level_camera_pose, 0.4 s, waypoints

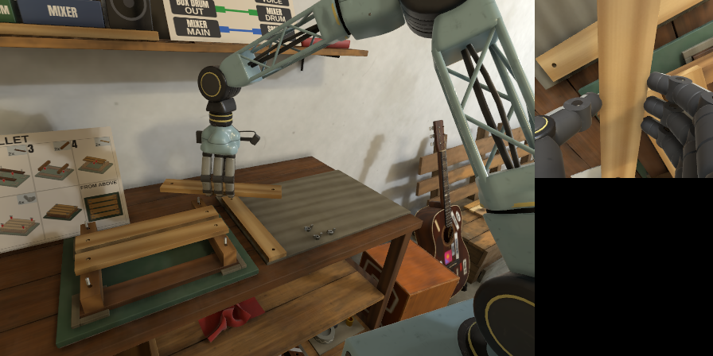R -107 391 728, 0 100 -1, -2 -1 -100, 49, tips 0 -38 175, 30 34 178, 0 34 178, -30 34 178. Base. Camera 546, 3 45 89, 100 -6 0
R473598432500600499498499400049t500500500i500500500m500500500r500500500 B500500500

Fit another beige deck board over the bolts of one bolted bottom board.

R436599422500600499538499407034t500533489i500482496m500482496r500482495
